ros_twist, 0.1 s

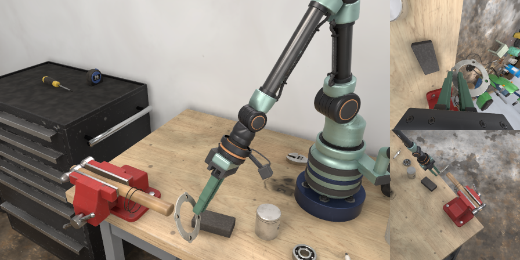R 374 55 101, 49 7 -87, 63 66 41, 12. Camera 517 614 618, -20 -85 -48, -97 23 -1

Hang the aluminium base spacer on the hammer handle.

twist: {linear: {x: 0.000, y: 0.000, z: 0.000}, angular: {x: 0.00, y: 0.00, z: 0.00}}
gripper: {position: 0.000}
